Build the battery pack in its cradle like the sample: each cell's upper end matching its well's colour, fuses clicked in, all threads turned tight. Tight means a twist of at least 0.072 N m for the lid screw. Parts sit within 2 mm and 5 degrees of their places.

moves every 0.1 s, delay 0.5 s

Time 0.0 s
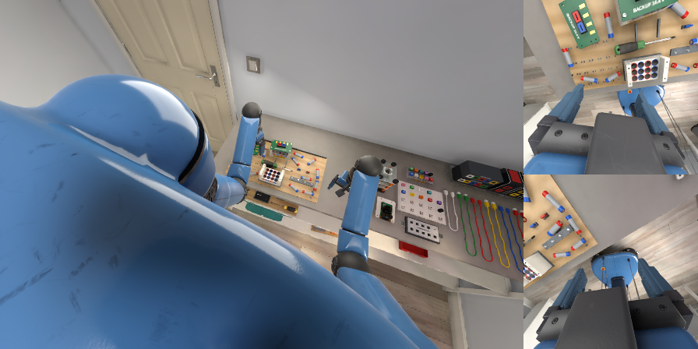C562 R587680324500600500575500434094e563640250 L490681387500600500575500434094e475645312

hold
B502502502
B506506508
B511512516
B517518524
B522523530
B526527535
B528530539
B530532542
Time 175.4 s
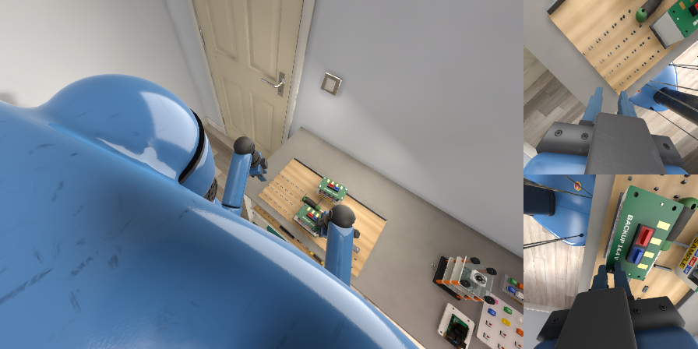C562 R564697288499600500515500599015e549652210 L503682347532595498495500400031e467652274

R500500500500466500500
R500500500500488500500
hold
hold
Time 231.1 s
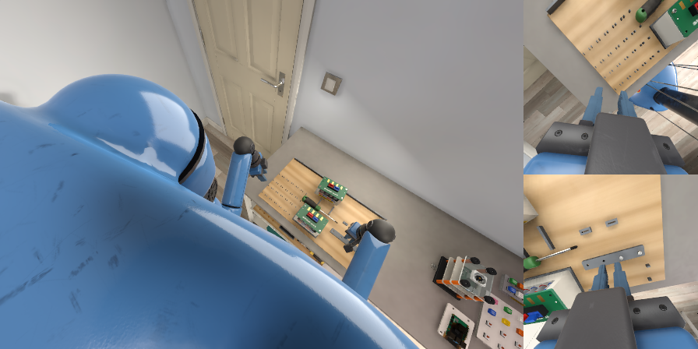C562 R597704279501600504570502428015e551652211 L503682347532595498495500400031e467652274

hold
hold
R501505500
R501511500
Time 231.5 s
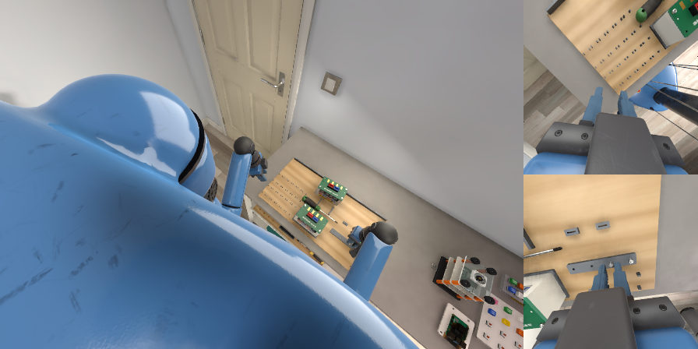C562 R600708277500600500575500434015e553651213 L503682347532595498495500400031e467652274

R501511501
R500509501
R500505500
hold
hold
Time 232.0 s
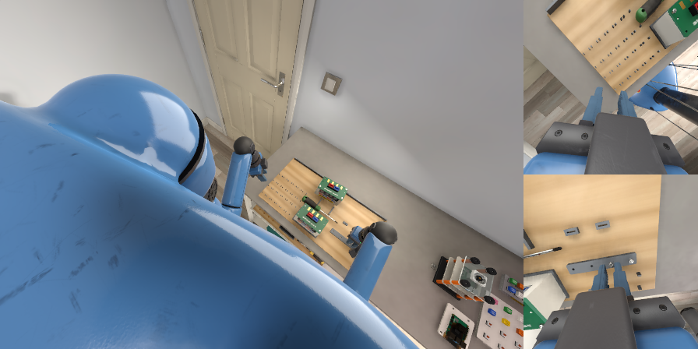C562 R600709277500600500575500434015e553651213 L503682347532595498495500400031e467652274

R500499500500500500485
hold
hold
hold
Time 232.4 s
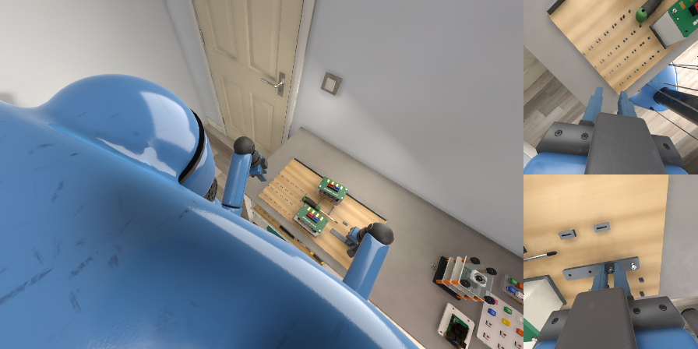C562 R600713277500600500575500434015e553651213 L503682347532595498495500400031e467652274

hold
hold
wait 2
R499494501500495500500
R497487502500489500500
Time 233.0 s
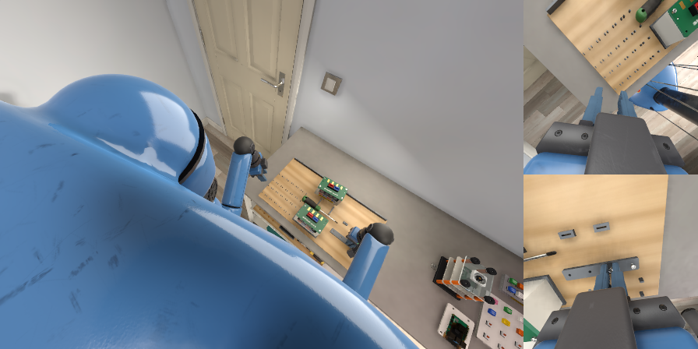C562 R601713277500600500575500434008e553651213 L503682347532595498495500400031e467652274

R493484505500479500500
R490485507500468500500
R489487509500459500500
R487489510500454500500
R486490510500451500500
R486490510500450500500
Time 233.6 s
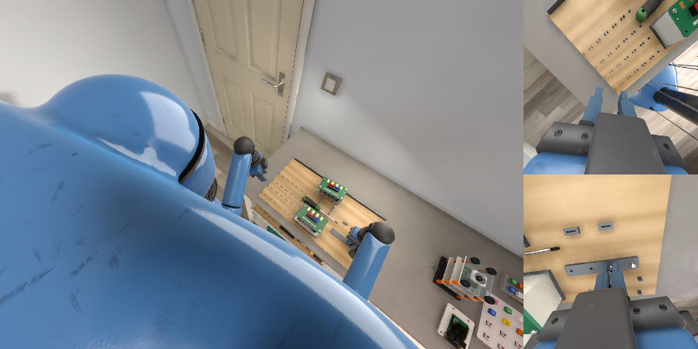C562 R600710277500600500580500440008e553651213 L503682347532595498495500400031e467652274

R486490511500450500500
R486491511500450500500
R486491511500450500500
R486490511500450500500
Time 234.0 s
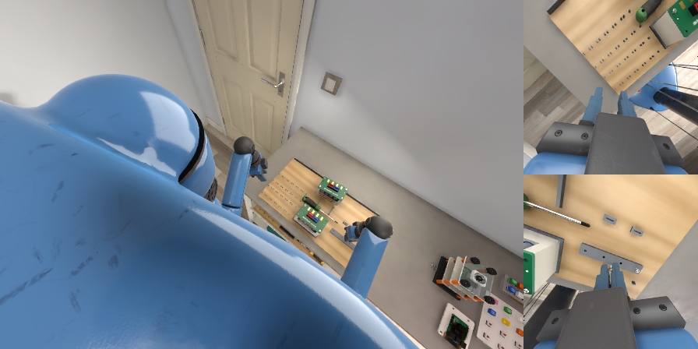C562 R595704281500600500600500494008e553651214 L503682347532595498495500400031e467652274

R486490510500450500500
R486491510500450501500
R486491511500450501500
R486490511500450500500
